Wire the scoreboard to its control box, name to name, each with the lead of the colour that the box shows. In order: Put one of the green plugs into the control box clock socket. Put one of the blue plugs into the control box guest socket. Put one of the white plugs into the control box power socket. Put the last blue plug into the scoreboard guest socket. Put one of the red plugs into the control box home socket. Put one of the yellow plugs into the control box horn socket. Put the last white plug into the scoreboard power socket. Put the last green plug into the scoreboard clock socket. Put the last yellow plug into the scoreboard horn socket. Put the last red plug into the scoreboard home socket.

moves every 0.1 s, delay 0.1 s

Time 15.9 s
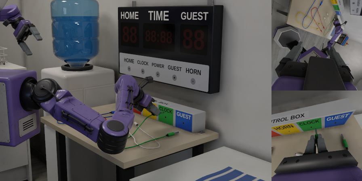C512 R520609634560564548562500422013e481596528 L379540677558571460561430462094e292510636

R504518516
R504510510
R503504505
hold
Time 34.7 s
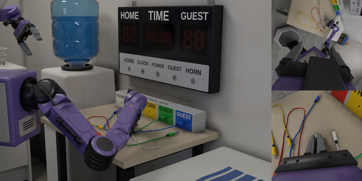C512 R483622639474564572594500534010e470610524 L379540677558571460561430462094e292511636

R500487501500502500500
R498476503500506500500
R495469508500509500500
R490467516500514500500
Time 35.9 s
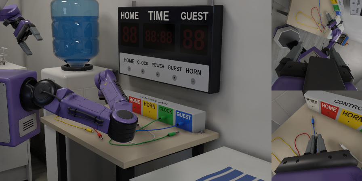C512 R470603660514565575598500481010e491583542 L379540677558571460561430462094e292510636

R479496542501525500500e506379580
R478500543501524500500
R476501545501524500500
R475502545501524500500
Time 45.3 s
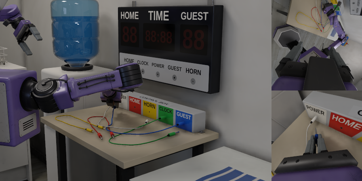C512 R472613691514564575598500482012e492556573 L379540677558571460561430462094e292510636

R528458475500524500500
R531459474500525500500
R531459473500525500500
R533461472499524500500
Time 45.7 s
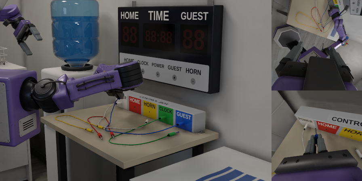C512 R481598682534564569590500456011e492553566 L379540677558571460560430462094e292510636

R535462470499523500500
R541466466500520500500
R546469462500516500500
R550473458500513500500
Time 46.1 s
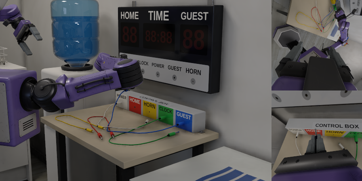C512 R491587674547564560578500438009e492552562 L379540677558571460560430462094e292510636

R553476456500510500500
R554477455499509500500
R555478456499509500500
R554478457499509500500
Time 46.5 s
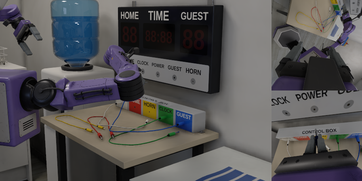C512 R509578660555564554570501428012e493565549 L379540677558571460560430462094e292510636

R552480461500508500500
R545484470500507500500
R538489481
R527493492
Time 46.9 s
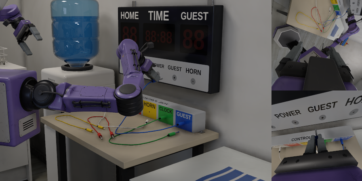C512 R523572649558564550564501423012e493572546 L379540677558571460561430462094e292510636

R517496499
hold
hold
hold
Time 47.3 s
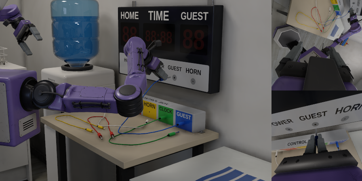C512 R530571648560564548562501422012e493571546 L379540677558571460561430462094e292510636

hold
R502501502
R504501503
R506502505
R507502506500501499500
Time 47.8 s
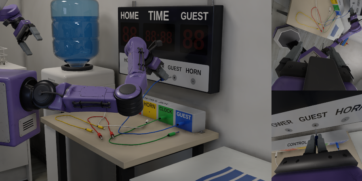C512 R531571649560564548562501422012e493571546 L379540677558571460561430462094e292510636

R508502506
R508501507
R508500507
R507500506
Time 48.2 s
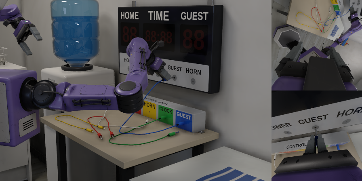C512 R533572651560564547562500421012e493568547 L379540677558571460561430462094e292510636

hold
hold
R501499501
hold
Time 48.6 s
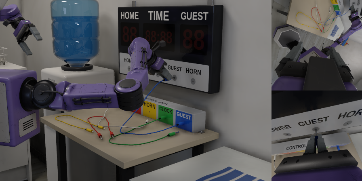C512 R534572652560564547562500421012e493567548 L379540677558571460560430462094e292510636

hold
R506499504
R511499508
R515499511501500498500
R515501512501500498500
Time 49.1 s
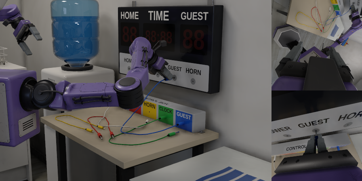C512 R536571653560564547562500421012e493566548 L379539677558571460560430462094e292510636

R515502512502500497500
R516502512502500497500
R514503511
R512503509502500497500
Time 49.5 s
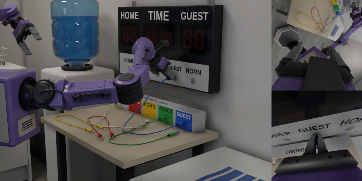C512 R540571656561563548562500421013e493562551 L378539676558571460560430462094e292510636

hold
hold
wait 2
R503502502500500500500
R499501500499500502500
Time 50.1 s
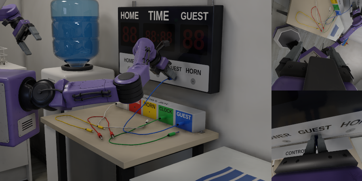C512 R540571656562562548562500421013e493562551 L378539676558571460560430462094e292510636

R499501499
hold
R498501500499500502500
hold
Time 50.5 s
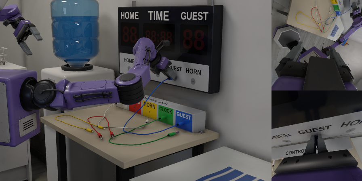C512 R540571656561563548562500421013e493562551 L379540677558571460561430462094e292510636

hold
hold
R498501500499500501517
hold
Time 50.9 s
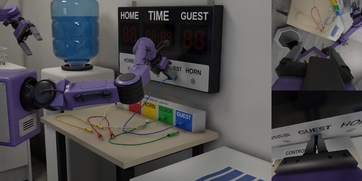C512 R540572656561563548562500421030e493562551 L379540677558571460561430462094e292510636

hold
hold
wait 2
R496501497
R493503494
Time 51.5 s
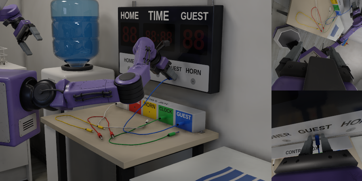C512 R539572656561564547562500421030e493562551 L379540677558571460561430462094e292510636

R488506490
R486507488
R485507488500499501500
R487506489
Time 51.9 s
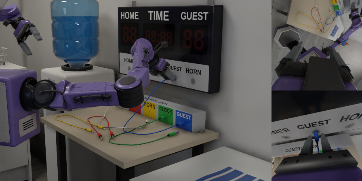C512 R536573653560564547562500421030e493567548 L379540677558571460561430462094e292510636

R491504493
hold
R498501498
hold
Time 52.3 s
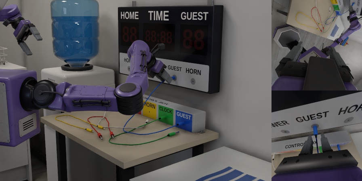C512 R533575650560564548562500422030e493570547 L379540677558571460561430462094e292510636

hold
hold
R500500500500500500470
hold
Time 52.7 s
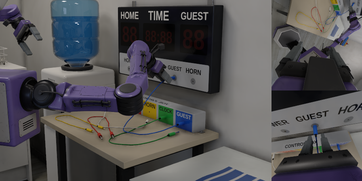C512 R533575650560565548562500422028e493571546 L379540677558571460561430462094e292510636

hold
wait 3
R502501502
R505502505500500499500
R508503507
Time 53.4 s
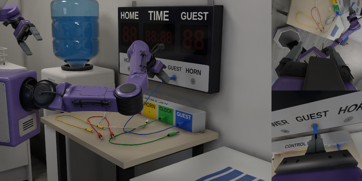C512 R533575650560565548562500422006e493571546 L379540677558571460561430462094e292510636

R510504509501501498500
R510504509
hold
hold
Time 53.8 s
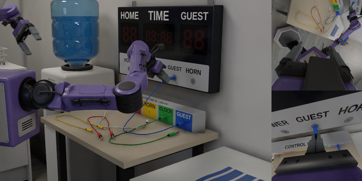C512 R533575651560564547562500421006e493569547 L378539676558571460560430462094e292510636

L503502504
R509505508
hold
R509505508500499499500
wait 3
R504504504500499500500 L504502504
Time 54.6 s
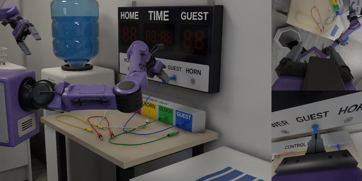C512 R533575651561564547561500421006e493569547 L378539676558571460560430462094e292510636

R500503500
R498503499
hold
R498502500499500501500
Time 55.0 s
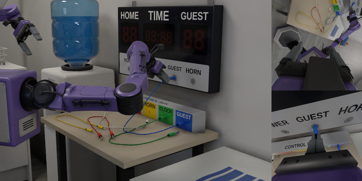C512 R533575651561563548562500421006e493571547 L379540677558571460561430462094e292510636

hold
hold
hold
R498502500500499501524
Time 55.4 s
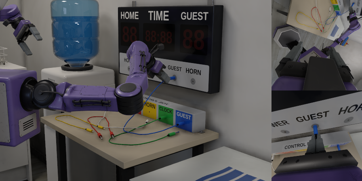C512 R533575651561564547562500421006e493570547 L379540677558571460561430462094e292510636

hold
hold
R498502499499500501500
hold
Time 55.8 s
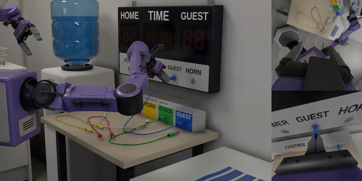C512 R533575651561563548562500422008e493571546 L379540677558571460561430462094e292510636

hold
hold
hold
R494497496500502500516
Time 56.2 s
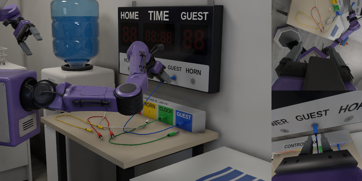C512 R533575650560564547562500421030e493571546 L379540677558571460561430462094e292510636

R487494490500505500500 L500500500
R477490482500510500500
R469489475500515500500
R466493473500519500500
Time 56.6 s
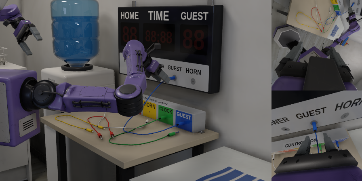C512 R529574647563564543557500418046e493571546 L379540677558571460561430462094e292510636

R467499474500522500500
R470507477500525500500
R472511480500526500500
R473514481500526500500
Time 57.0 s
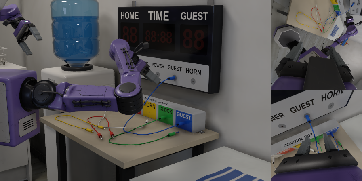C512 R519573639572564528536500407046e493570546 L379540677558571460561430462094e292510636

R473515481500526501500e501477516
R473514481500527501500e501477518
R473514482500527500500e499471520
R472515482500526500500
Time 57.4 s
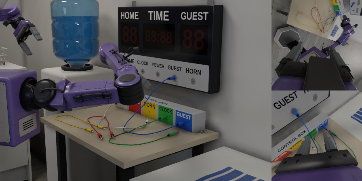C512 R509578632577564504505500400046e493561552 L379540677558571460561430462094e292510636

R472515482500526500500
R472514482500526501500
R473514481500527501500
R474515480500527500500
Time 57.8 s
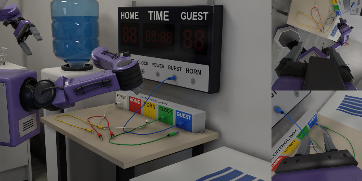C512 R501583626574564482477500403046e491548558 L379540677558571460561430462094e292511636

R475516480499527500500
R475517481500526500500
R475517482500526500500
R474518482500526501500
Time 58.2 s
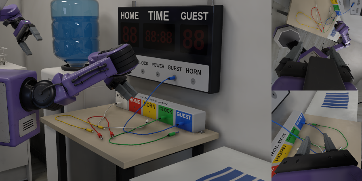C512 R494588621568564464453500412046e487539563 L379540677558571460561430462094e292511636

R474518483500527501500
R474518483500527501500
R474518483500526500500
R474519483500526500500
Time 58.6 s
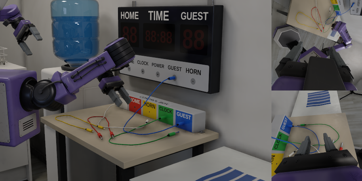C512 R485594615553564444428500431046e484534570 L379540677558571460561430462094e292511636

R474520484500526500500
R476521486500526500500
R478523487500526500500
R481525488500526501500
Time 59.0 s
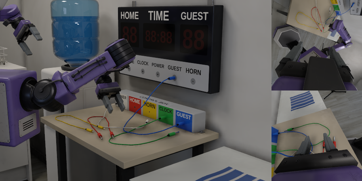C512 R477601610535564432411500454046e485537573 L379540677558571460561430462094e292511636

R483525489500524501500
R487521492500520501500
R490516494500515500500e507515499
R494510497
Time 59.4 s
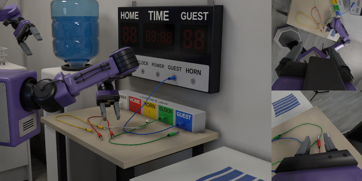C512 R473608607518564426403500476046e488544573 L379540677558571460561430462094e292511636

hold
hold
hold
hold
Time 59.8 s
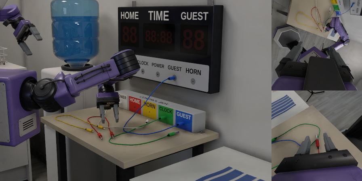C512 R472609607516564425402500479046e489545573 L379540677558571460561430462094e292510636

hold
R501504500501500501484
R502510501503499501500
R503519501504499501500e505513496
R504526502505498501500e505514497
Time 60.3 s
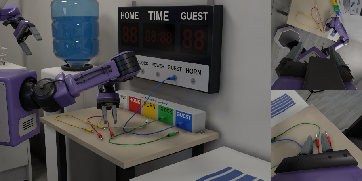C512 R472611607516566427402500479030e490547573 L379540677558571460561430462094e292510636

R503528501505498501500e504513499
R502527501e504512500
R501521501
R500515501
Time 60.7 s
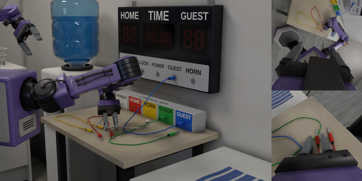C512 R473619607516569429403500477030e491550573 L379540677558571460561430462094e292510636

hold
R500504500
hold
hold
